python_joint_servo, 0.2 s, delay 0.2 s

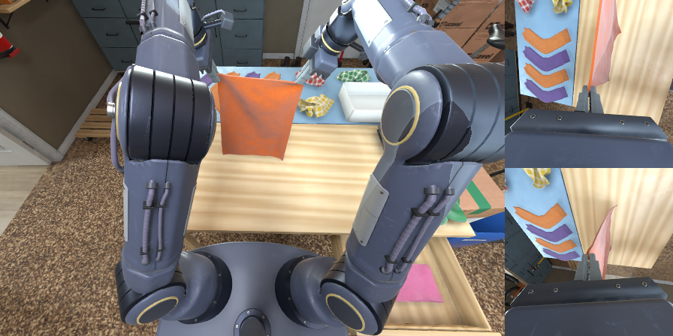R joints -41 33 -48 67 25 74 85, 574 -121 1181, 28 34 -90, -96 5 -28, 2. L joints -53 45 -77 65 41 81 -103, 574 126 1182, 28 -21 -94, -96 -3 -28, 3. Torso joints 527. Base. Camera 42 2 1527, 54 2 -84, 3 -100 0
right.servo_j([-0.713, 0.570, -0.831, 1.162, 0.428, 1.289, 1.488])
right.gripper.move(0.002)
left.servo_j([-0.924, 0.794, -1.350, 1.136, 0.707, 1.415, -1.806])
left.gripper.move(0.003)
torso.move(0.527)
base.move(0.000, 0.000, 0.000)

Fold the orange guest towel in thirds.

right.servo_j([-0.647, 0.633, -0.802, 1.108, 0.471, 1.178, 1.443])
right.gripper.move(0.000)
left.servo_j([-0.838, 0.835, -1.301, 1.078, 0.765, 1.308, -1.839])
left.gripper.move(0.000)
